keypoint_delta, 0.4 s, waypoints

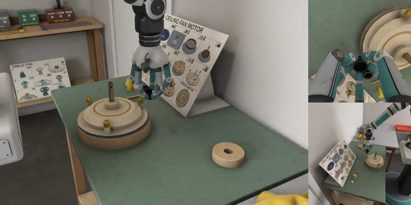R -15 380 798, 0 100 0, -50 0 87, 31, tips 0 -19 145, 19 -6 146, 15 20 144, -15 21 145, -21 -6 145. Base. Camera 511, -1 46 89, 100 1 0

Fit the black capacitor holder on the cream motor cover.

R411433480487501512504500489t500504498i490503495m497497499r505494498l506502498 B500500500
